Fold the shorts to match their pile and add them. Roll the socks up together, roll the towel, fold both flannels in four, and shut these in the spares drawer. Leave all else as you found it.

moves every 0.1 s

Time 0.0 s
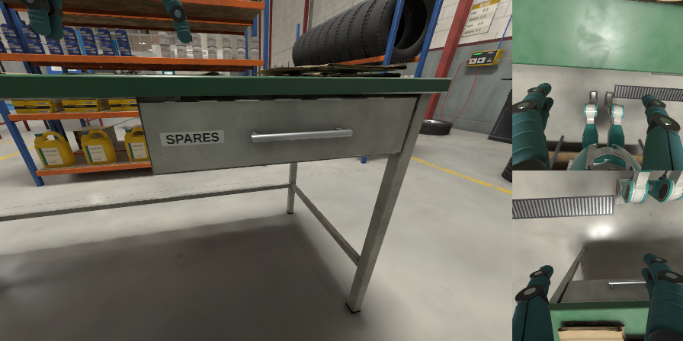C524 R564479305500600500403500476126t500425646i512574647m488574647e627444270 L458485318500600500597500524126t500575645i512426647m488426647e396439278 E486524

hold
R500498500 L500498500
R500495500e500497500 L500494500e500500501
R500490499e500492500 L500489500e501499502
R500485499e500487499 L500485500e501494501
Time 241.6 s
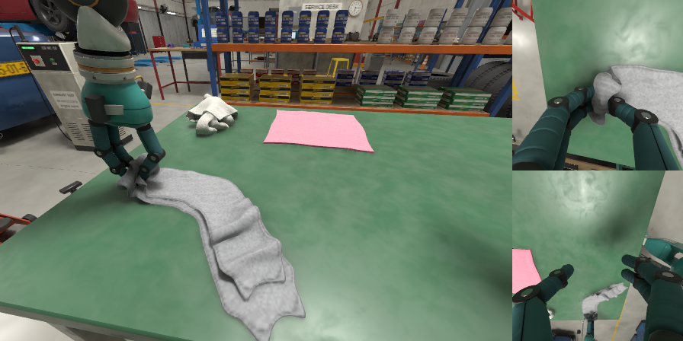C534 R574513286480598503488500401069t500456645i512543647m488543647e629455224 L448548316484599502598516489002t500514646i512495648m488495647e397456284 E509534

L507492500501500512500
L507493499502500513500e527493512
L507495499502500513500
L508496500501500513500
L508497500501500514500
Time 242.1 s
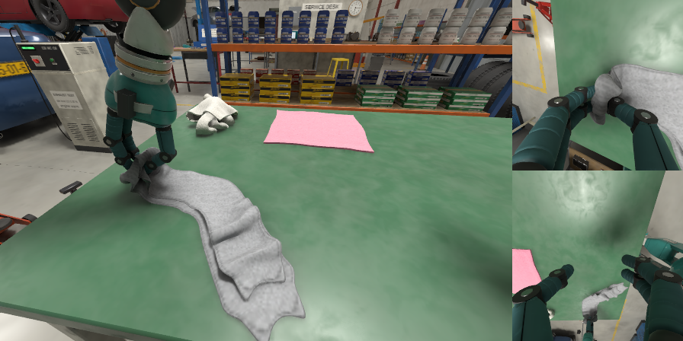C534 R574513286480598503488500401069t500456645i512543647m488543647e629455224 L451545316461592505591539489001t500513645i512495647m488495647e412454290 E509534

L508497499502500514500
L508497499502500514500
L509498499501500514500
L509499499501500514500
L509499499502500514500
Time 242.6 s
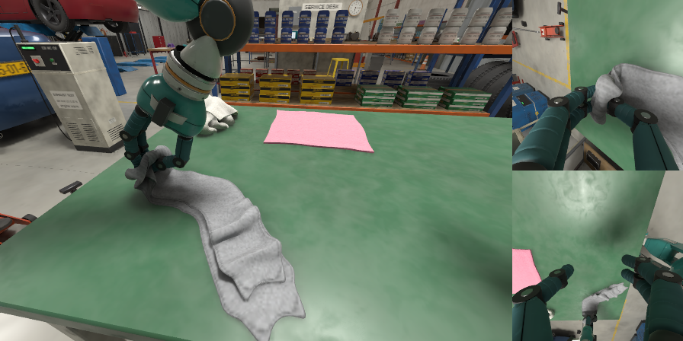C534 R574513286480598503488500401069t500456645i512543647m488543647e629455224 L455543315438578507578562491000t500513645i512495647m488495647e430456294 E509534

L509500499502500514500
L509501499501500514500
L509502499501501513500t500477488
L509503499501501512500
L508505499502500512500e535510496
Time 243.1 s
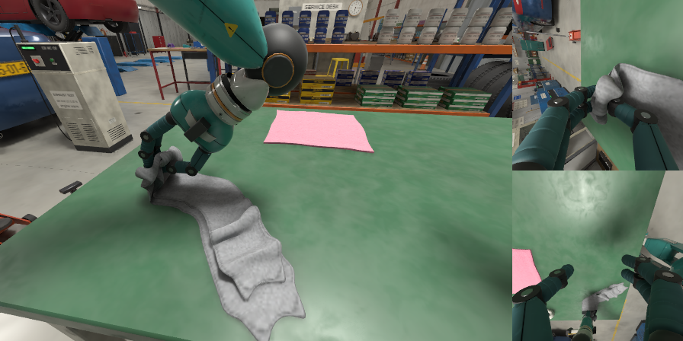C534 R574513286480598503488500401069t500456645i512543647m488543647e629455224 L460544315421560509560580493000t500512645i512495647m488495647e447462294 E509534

L508506499502500512500e537508494
L509505500501500511500
L508506500501500510500
L506506499501500509500
L505505499501501508500
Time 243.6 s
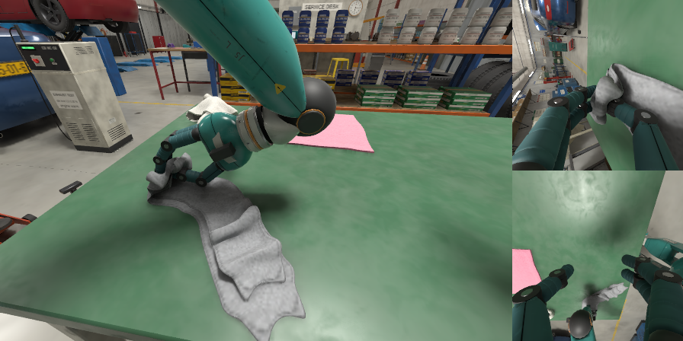C534 R574513286480598503488500401069t500456645i512543647m488543647e629455224 L463546315410543510543590495000t500512645i512495648m488495647e463470291 E509534

L503503500
L501501500
hold
hold
L503498500t500479489i500519490m500518490
L506496499t500490495i500506495m500505495e509495497
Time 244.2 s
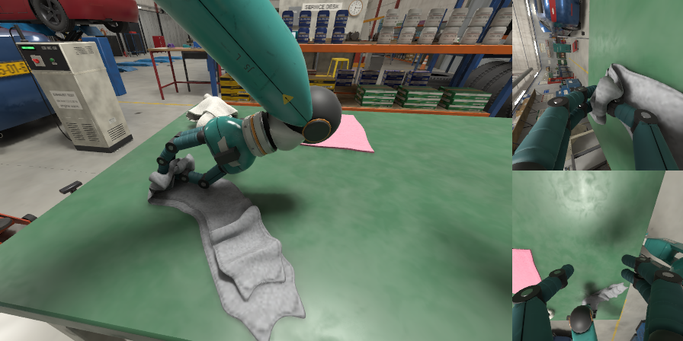C534 R574513286480598503488500401069t500456645i512543647m488543647e629455224 L465546315410541511541591495000t500512645i512495648m488495647e465472290 E509534

L508497499t500508500i500486499m500486499e512494496
L508497499t500519501i500480499m500480499e511497496
L508498499t500521501i500479499m500478500e509500497
L509497500i500482500m500482500
L510499498500500498500t500506500i500490500m500490500
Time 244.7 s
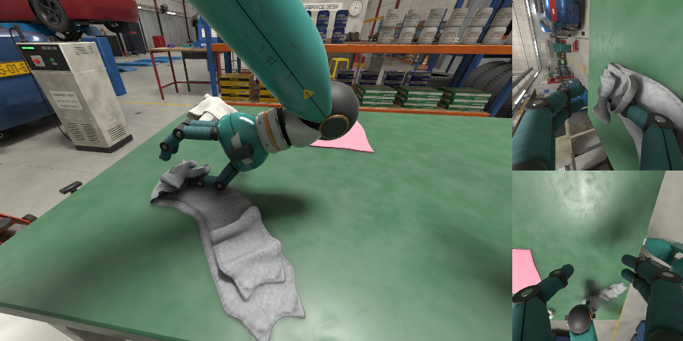C534 R574513286480598503488500401069t500456645i512543647m488543647e629455224 L470545314410541511541591495043t500532645i512472646m488471646e471470288 E509534

L511498498500500497500t500501500i500496500m500496500
L512497499499500496500t500499500
L514497499499500495500
L513496499499500494500
L511496499499500494500
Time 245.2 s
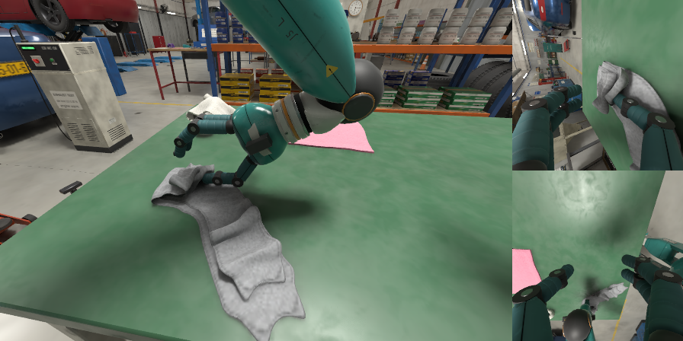C534 R574513286480598503488500401069t500456645i512543647m488543647e629455224 L477543313414550511549587494045t500532645i512470646m488469646e472468287 E509534

L507496499499499493500
L504496499499499492500
L501495500499500490500
L499493501499500487500
L498491501499500486500
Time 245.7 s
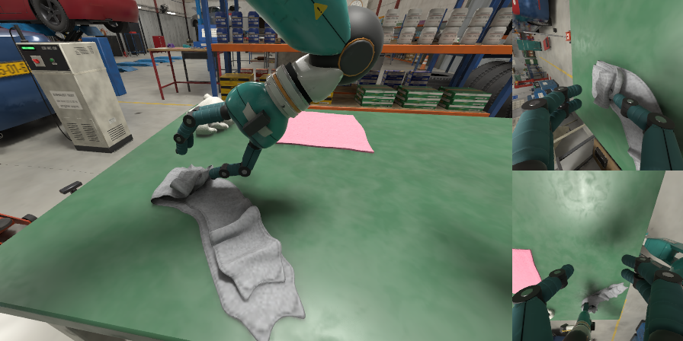C534 R574513286480598503488500401069t500456645i512543647m488543647e629455224 L478540313425566509565575493045t500532645i512470646m488469646e465460290 E509534

L498491500498500485500
L497491500498500485500
L497491500498500486500
L498492500498499486500
L497493500498499486500
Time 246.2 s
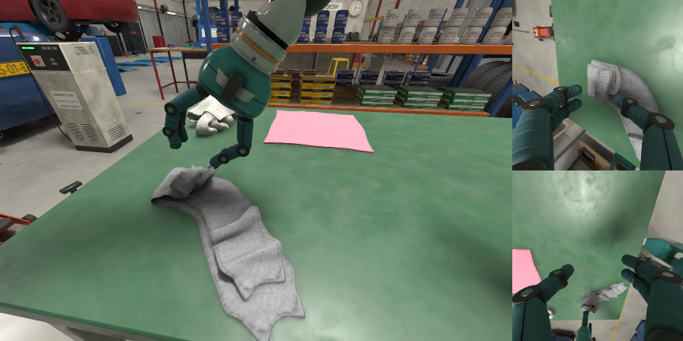C534 R574513286480598503488500401069t500456645i512543647m488543647e629455224 L477536313446584507584554490045t500532645i512470646m488469646e448450293 E509534

L496494501498500486500e466494502
L495495501498500486500e465497500
L493497501498500487500
L493496501499500488500
L492498500499500488500
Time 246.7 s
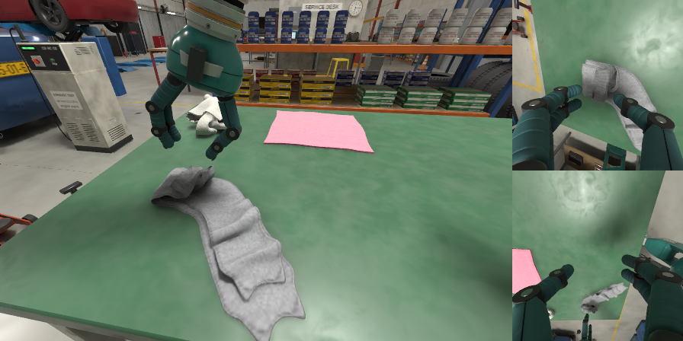C534 R574513286480598503488500401069t500456645i512543647m488543647e629456224 L475534313469595504594531489045t500532645i512470646m488469646e430447292 E509534

L490497501498500488500
L489498501498500488500
L489498501499499489500
L490498500499500489500
L490499500498500490500
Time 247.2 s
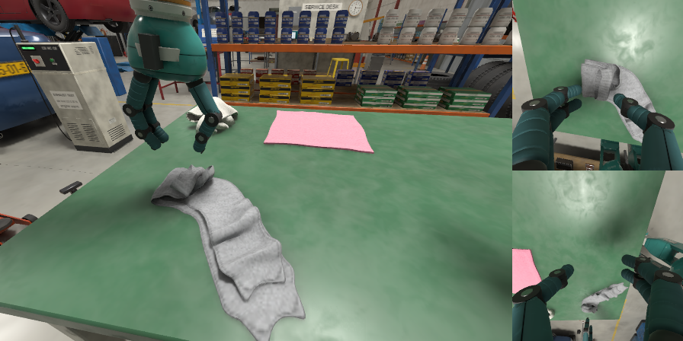C534 R574513286480598503488500401069t500456645i512543647m488543647e629456224 L469533314490600502599510488045t500532645i512470646m488469646e412447288 E509534

L490500501498500491500
L491500501499500492500
L494499501500500495500
L498500500
hold
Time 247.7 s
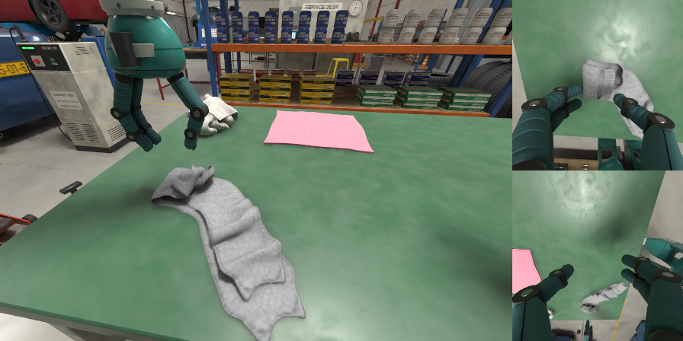C534 R574513286480598503488500401069t500456645i512543647m488543647e629456224 L467533314500600500599500488045t500532645i512470646m488469646e403448285 E509534

hold
hold
B500503498
B499508495
B498514491
B497519488
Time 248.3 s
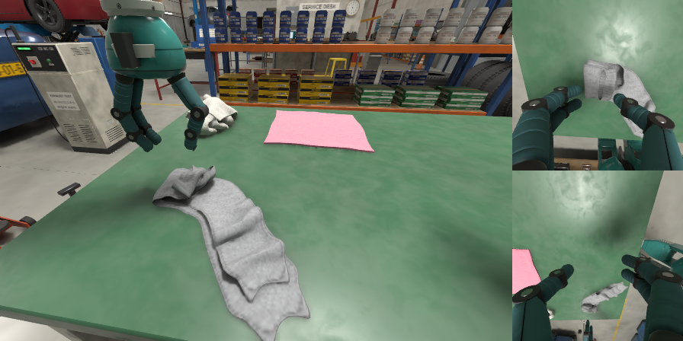C534 R574513286480598503488500401069t500456645i512543647m488543647e629456224 L467533314500600500599500488045t500532645i512470646m488469646e403448285 E509534

B497524485
B496528482
B496531480
B496533479
B496534478
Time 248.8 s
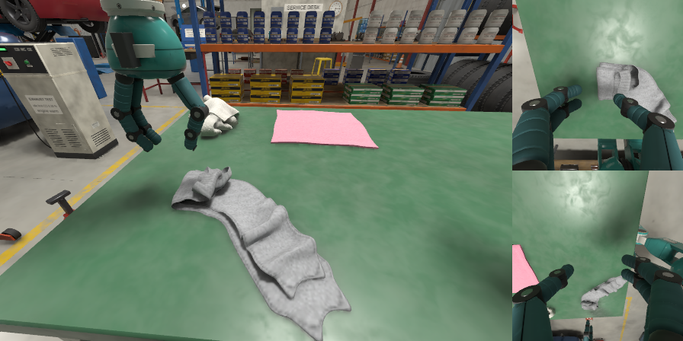C534 R574513286480598503488500401069t500456645i512543647m488543647e629456224 L467533314500600500599500488045t500532645i512470646m488469646e403448285 E509534

B496535477
B496535477
B496533478
B496531480
B496528482
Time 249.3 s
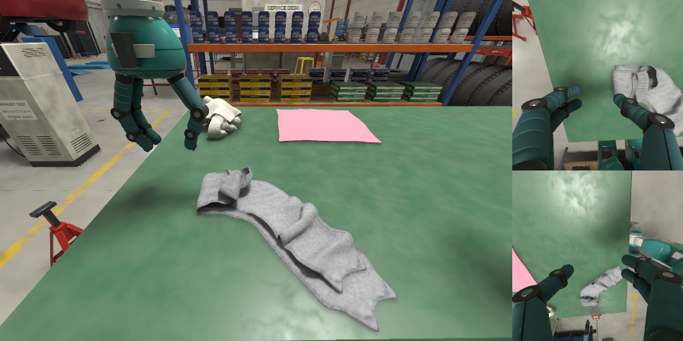C534 R574513286480598503488500401069t500456645i512543647m488543647e629456224 L467533314500600500599500488045t500532645i512470646m488469646e403448285 E509534

B497524485
B497519487
B498514490
B499509494
hold
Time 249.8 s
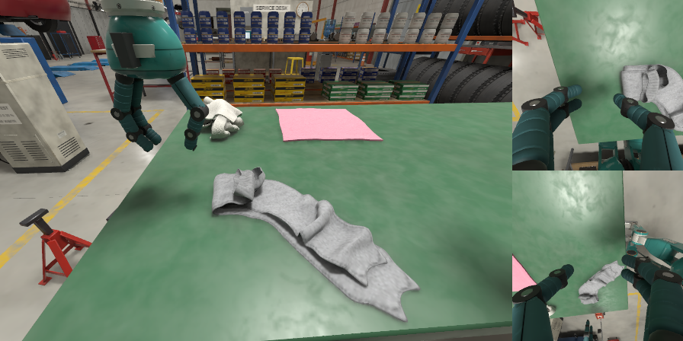C534 R574513286480598503488500401069t500456645i512543647m488543647e629456224 L467533314500600500599500488045t500532645i512470646m488469646e403448285 E509534

hold
hold
hold
hold
hold
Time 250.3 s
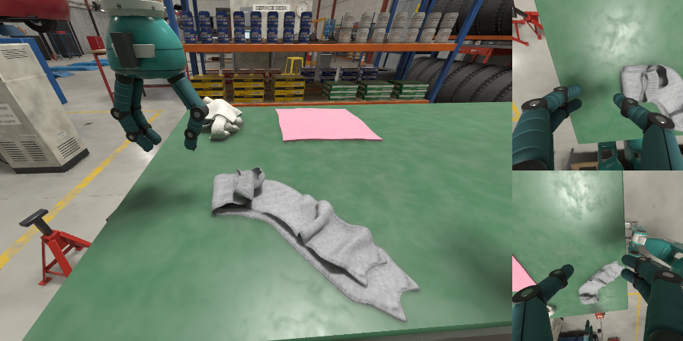C534 R574513286480598503488500401069t500456645i512543647m488543647e629456224 L467533314500600500599500488045t500532645i512470646m488469646e403448285 E509534

hold
hold
R491500504500503499500t500492500i500508500m500508500 L497498500500497500500
R482500509499506498500t500490500i500510500m500510500 L494496499500494500500
R478500511499507498500t500491500 L493495499500493500500
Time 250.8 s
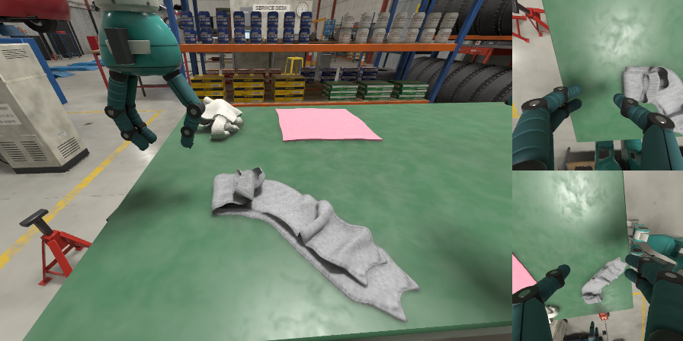C534 R569513289482598503482500402084t500449645i512550647m488550647e628456229 L465532314500600500600500494045t500532645i512470646m488469646e402448284 E509534

R478501511499508498500 L492495500500492500500
R477501511499509498500 L492495499500492500500
R475502512499509498500i500501500 L492494499500492500500
R474502512499509498500 L491494499500491500500
R474503512499510497500 L491494499500491500500
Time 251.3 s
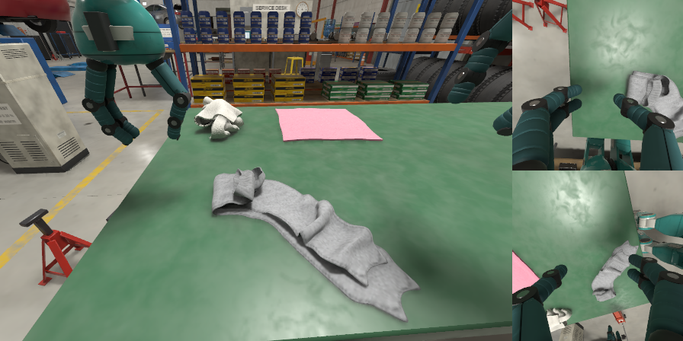C534 R556514295486599503466498406089t500446645i512552647m488552647e620459242 L460529313500600500599500510045t500532645i512470646m488469646e398446282 E509534

R474503512499510497500 L490494498500491500500
R473503512499510498500e478499525 L490494498500490500500
R472504512499511497500 L489494498500489500500
R472504511499511497500 L489494498499490500500
R472504510499511497500 L488494498500490500500
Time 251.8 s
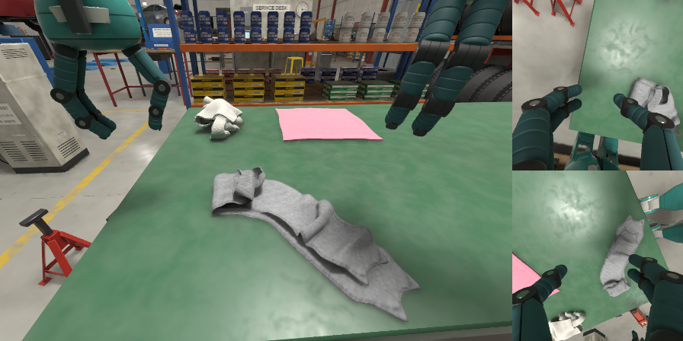C534 R541516302492600503447498415089t500446645i512552647m488552647e607459256 L454525312500600500596500529045t500532645i512470646m488469646e393444278 E509534

R473505509499511497500 L488494498500489500500
R473506508499511497500 L488493498500489500500
R473505508499511498500 L488493498500489500500
R473505507499512498500 L488494497500489500500
R474506506499512497500 L487494497500489500500
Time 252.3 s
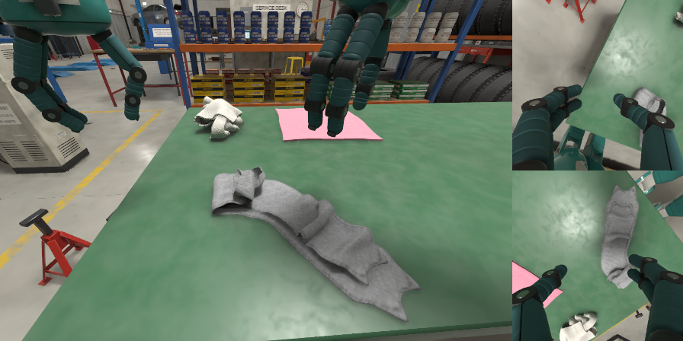C534 R526519306498600501429499429089t500446645i512552647m488552647e592461267 L448522311500600500587500549045t500532645i512470646m488469646e387442273 E509534

R475506505499511497500e473499512 L487494497500488500500e492494490
R475506504499511498500e474499510 L487494497500487500500
R476507503500512499500 L487494497500486500500
R477509502500512500500 L487495497499484500500
R477508503500512500500 L487494497499484500500
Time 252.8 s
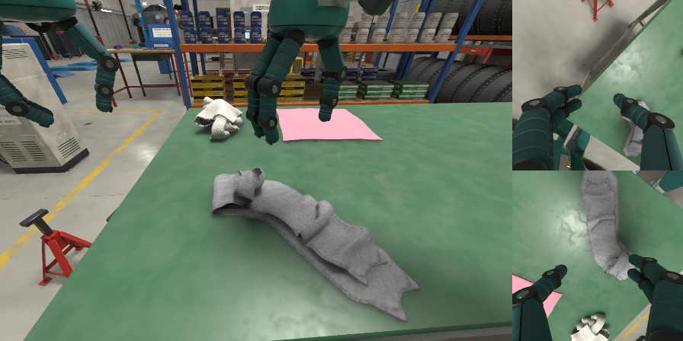C534 R513523308500600500415500447089t500446645i512552647m488552647e578462273 L440519309500600500571500571045t500532645i512470646m488469646e382440268 E509534

R478508503501512500500 L487494496500484500500
R479509502501512500500 L487495495500484500500
R480510501500512500500 L487495495500485501500
R481510501500511501500 L488495496500486501500
R482510501501510501500 L488496496500486500500
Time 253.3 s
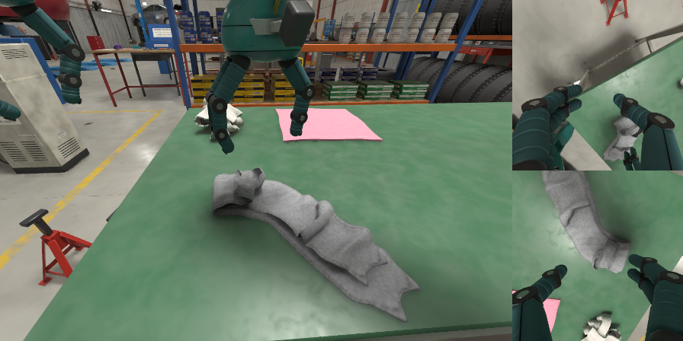C534 R501528310500600500405500467089t500446645i512552647m488552647e568466275 L433516307500600500547500588045t500532645i512470646m488469646e378440262 E509534

R483510501501510500500 L488496495500486500500
R484510500500510500500 L488496495500487500500
R485510499500509500500 L489496495500488500500
R486510500500509500500 L490496496500488500500
R487509500500508500500e487502501 L490496496500489500500
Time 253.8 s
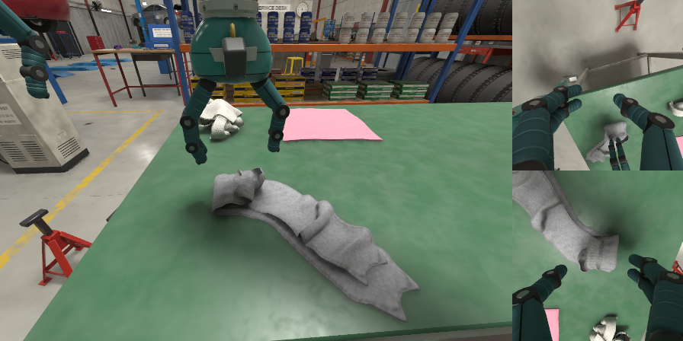C534 R493534310500600500401500485089t500446645i512552647m488552647e559469276 L427514304500600500524500597045t500532645i512470646m488469646e373440255 E509534

R489508499500507500500 L492497496500491500500
R494504499 L495498498500494500500
hold
R500500500
hold
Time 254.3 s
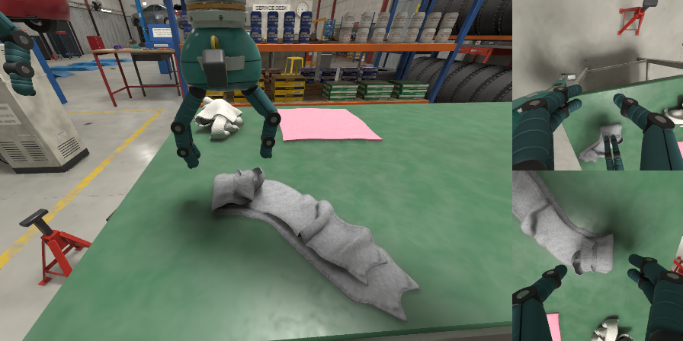C534 R490536310500600500401500490089t500446645i512552647m488552647e556469276 L425513303500600500517500598045t500532645i512470646m488469646e372439253 E509534

R500500500 E498501
E485512
E465527
E452536
E459530
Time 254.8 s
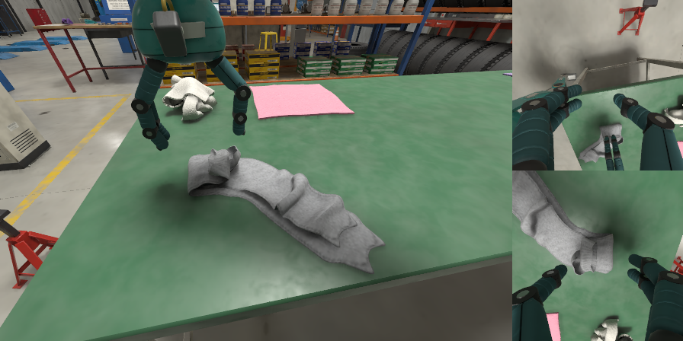C541 R478533308500600500403500476089t500446645i512552647m488552647e548466285 L414510293500600500503500600045t500532645i512470646m488469646e369437236 E500541

hold
hold
hold
hold
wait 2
R500505501
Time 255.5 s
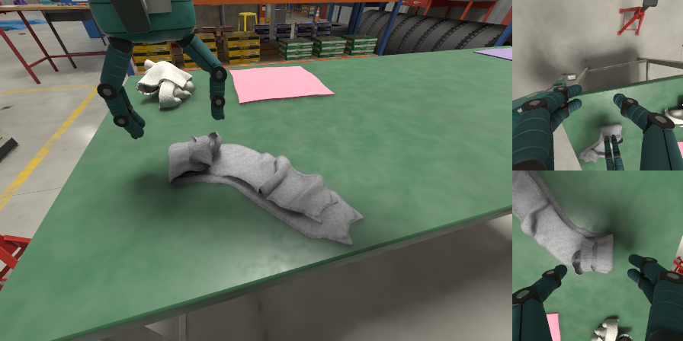C543 R473532307500600500405500470089t500446645i512552647m488552647e544465288 L411509288500600500497500600045t500532645i512470646m488469646e368436229 E497543

R501509502501501499500
R502512501
R502513501500500499500
R501515501
R500515502501500499500
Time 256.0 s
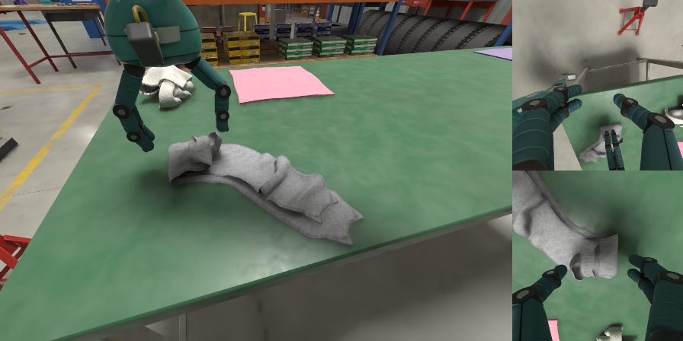C543 R474538308502600500404502471089t500446645i512552647m488552647e544469288 L411509288500600500497500600045t500532645i512470646m488469646e368436229 E497543

R500515501
R500515500
R500515500
R500514500
R500513500
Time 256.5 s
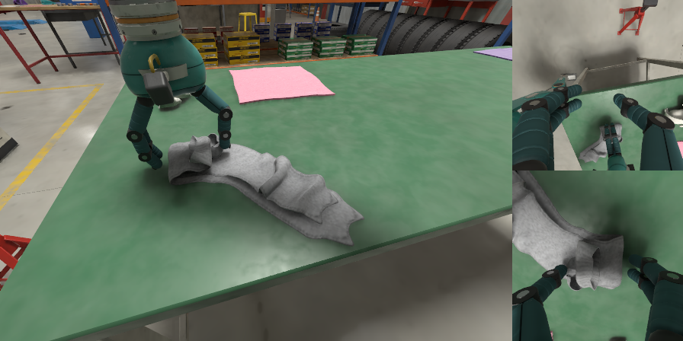C543 R474547309502600501404503471089t500446645i512552647m488552647e542474287 L411509288500600500497500600045t500532645i512470646m488469646e368436229 E497543

R500511500
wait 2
R500500500
hold
Rt500505500i500497500m500496500
R501500500t500513500i500489500m500488500
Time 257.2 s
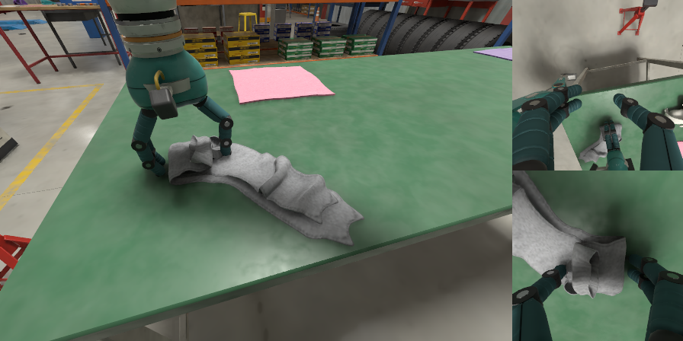C543 R474549309502600501404503471088t500447645i512552647m488552647e542475286 L411509288500600500497500600045t500532645i512470646m488469646e368436229 E497543

R503500501
R504501501i500489500m500488500
R503501501t500505500i500488500m500488500
R502500501i500488500m500488500
R503500501t500506500i500488500m500488500
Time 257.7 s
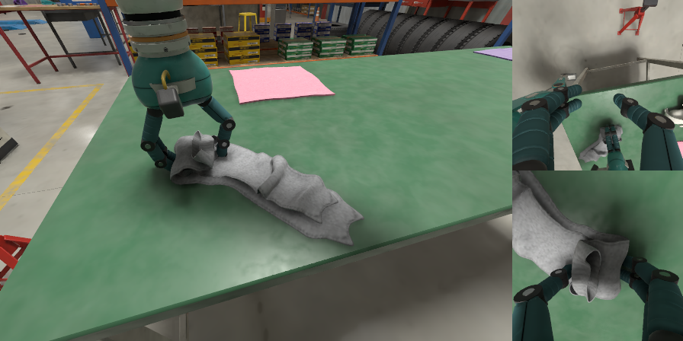C543 R476549309502600501404503471059t500459645i512536647m488535647e543475287 L411509288500600500497500600045t500532645i512470646m488469646e368436229 E497543

R503500501t500511500i500488500m500488500
R503500501t500512500i500487500m500489500
R503500501t500512500i500494500m500494500
R503501501t500512500i500494500m500495500
R503501501t500509498i500492498m500492498
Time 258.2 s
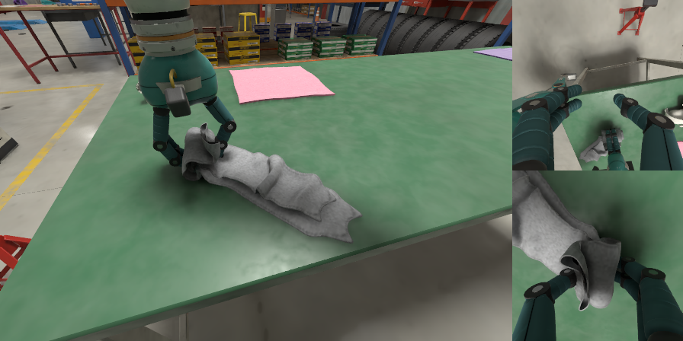C543 R478549310503600501404503471032t500473646i512523647m488522647e545475287 L411509288500600500497500600045t500532645i512470646m488469646e368436229 E497543

R503501501t500516494i500484495m500484495
R503501501t500519493i500481494m500481494
R502500501t500512496i500488497m500488497
R502499501t500504500i500496500m500495500
R503500501t500501500i500498500m500498500
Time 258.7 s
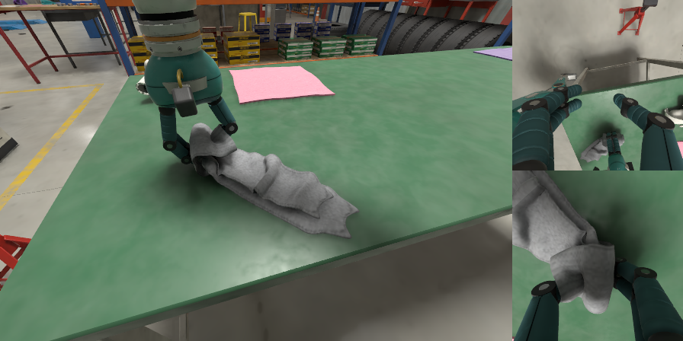C543 R479549310502600501404503471008t500485643i512510644m488510644e547475287 L411509288500600500498500600045t500532645i512470646m488469646e368436229 E497543

R503500501t500500501i500499501m500499501e501496501
R503500501t500499501i500500501
R503500501t500499501m500500501
R504501501t500499501
R503500501
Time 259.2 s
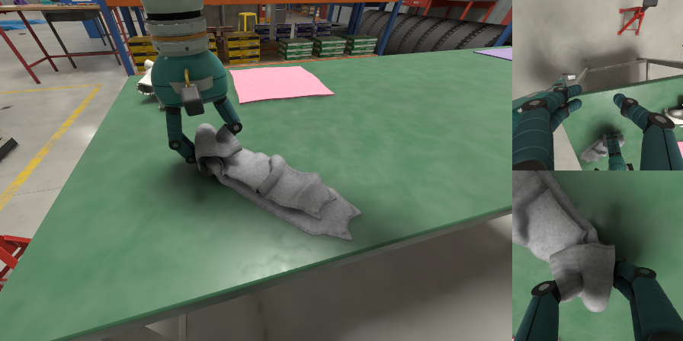C543 R481549311502600501404503471012t500482644i512512646m488511646e548474288 L411509288500600500497500600045t500532645i512470646m488469646e368436229 E497543

R503500501
R503501501i500499500
R503501501
Rt500499500i500500501
hold
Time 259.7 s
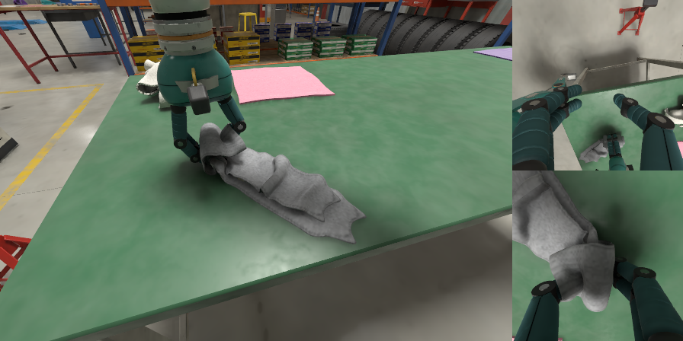C543 R482549311502600501404503471013t500481645i512512647m488511646e549474288 L411509288500600500497500600045t500532645i512470646m488469646e368436229 E497543

hold
R500499500499502502500i500499499m500500501
R500498500499504505500
R501498501499505507500
R500497501499506507500
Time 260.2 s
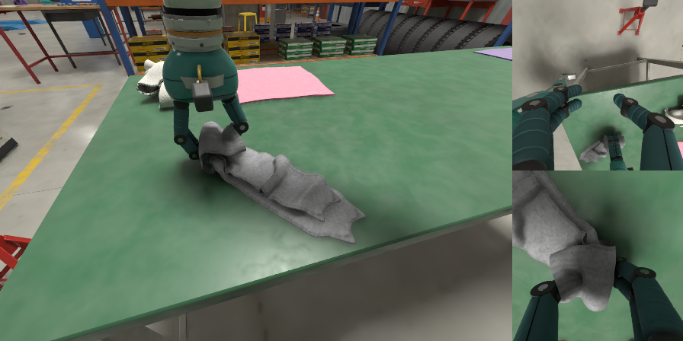C543 R482549311495600500403495477015t500480645i512512646m488512647e553475288 L411509288500600500498500600045t500532645i512470646m488469646e368436229 E497543

R500497500499506507500m500499499
R500498500500506508500
R500498501499506508500
R500498500499507508500
R500497500499507509500
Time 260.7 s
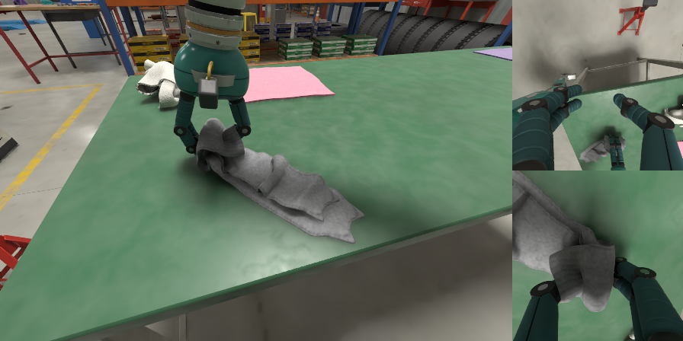C543 R482547311480598501403480489014t500480645i512512646m488511647e561477288 L411509288500600500497500600045t500532645i512470646m488469646e368436229 E497543

R501497500499507509500
R501498501499507509500
R500498501499508510500
R500498500499508510500
R501497499499508510500
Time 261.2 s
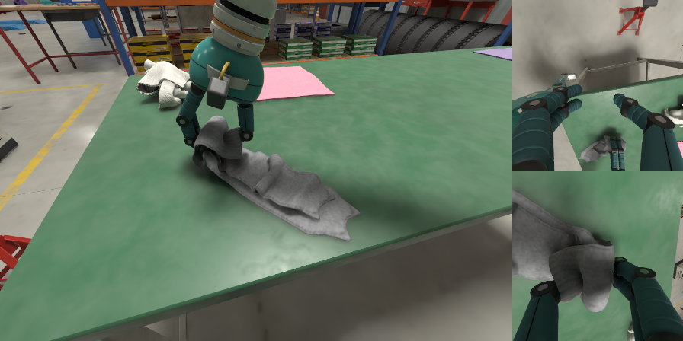C543 R482546312463593503407463504014t500480645i512512646m488511647e572481286 L411509288500600500497500600045t500532645i512470646m488469646e368436229 E497543

R501498499500508510500
R501499500501508510500
R501499500502507510500
R501498500503507510500e518506493
R501498499504507510500
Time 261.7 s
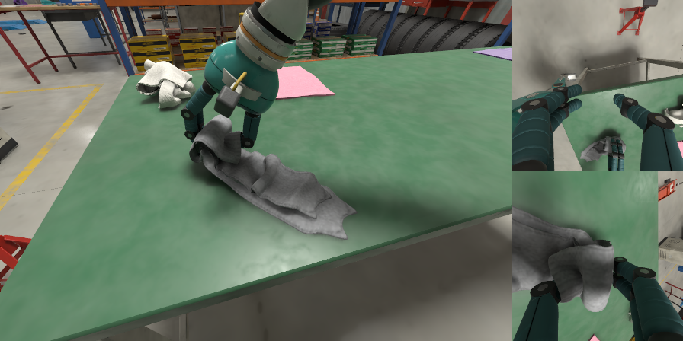C543 R482544312447584513417445514014t500480645i512512646m488511647e582486282 L411509288500600500497500600045t500532645i512470646m488469646e368436229 E497543

R501499499504508510500
R501499499503508510500
R500498499504507511500
R501499499504507510500
R501499499504507510500
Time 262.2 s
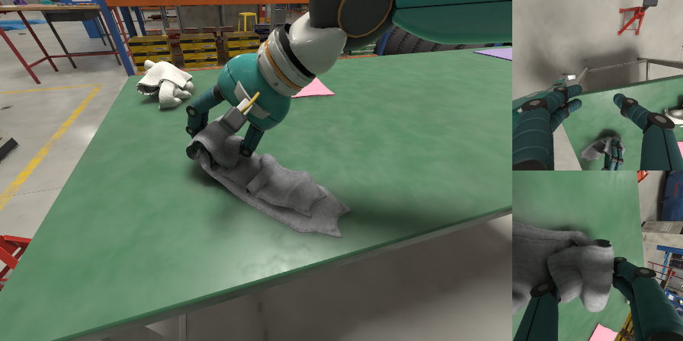C543 R482543311435571527432430521014t500480645i512512646m488511647e590493276 L411509288500600500497500600045t500532645i512470646m488469646e368436229 E497543

R500499499504507510500
R501499499504507510500
R501499500503507509500
R501499500503507509500
R500499499504507509500
